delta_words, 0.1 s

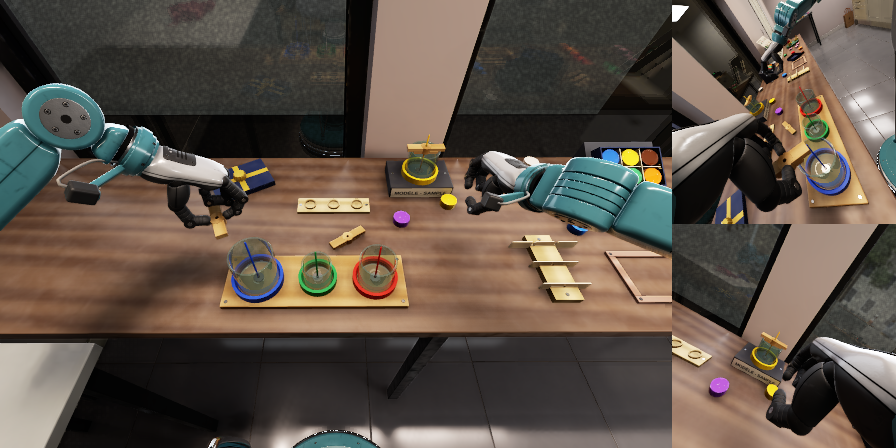R 241 406 395, -21 95 25, 11 -23 97, 9, tips 18 30 107, 18 63 108, 6 44 74. L -188 381 313, 6 99 -12, -92 0 -40, 8, tips 18 -30 106, 18 -63 108, 6 -45 63. Base. Head 0 51. Camera 1394, 0 78 63, 100 0 0

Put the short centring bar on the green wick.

Rt500500500i501500500m500500500 L right 32 down 3 near 6 ccw 9 close 8t500496498i501505497m500500500 B500500500
